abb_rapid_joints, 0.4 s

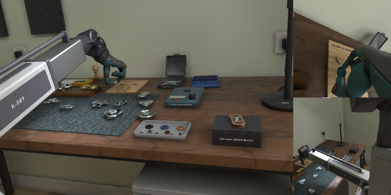R joints -10 101 171 -17 -68 29, 789 95 24, -1 1 -100, 95 -30 -1, 4, tips 18 29 105, 18 64 105, 7 32 70, -8 29 64, -17 31 56. Torso joints 354. Base. Camera -171 -635 348, 81 50 -31, 49 -86 -10
MoveAbsJ [-10.0,100.8,170.9,-16.8,-68.3,29.4], vmax, fine, tool0;
g_MoveTo 4.4;
Set_thumb [18.2,29.1,104.6];
Set_index [18.0,64.5,104.6];
Set_middle [6.8,32.5,69.6];
Set_ring [-7.7,28.9,64.1];
Set_little [-17.1,31.2,56.1];
Set_torso [353.9];
Set_base [0.0,0.0,0.0];

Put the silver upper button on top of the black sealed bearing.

MoveAbsJ [-9.9,100.9,171.2,-16.8,-68.5,29.3], vmax, fine, tool0;
g_MoveTo 0.0;
Set_thumb [18.5,33.5,102.4];
Set_index [18.9,59.0,102.4];
Set_middle [6.8,32.6,69.6];
Set_ring [-7.8,29.1,63.3];
Set_little [-16.7,31.3,56.5];
Set_base [0.2,-0.1,0.0];
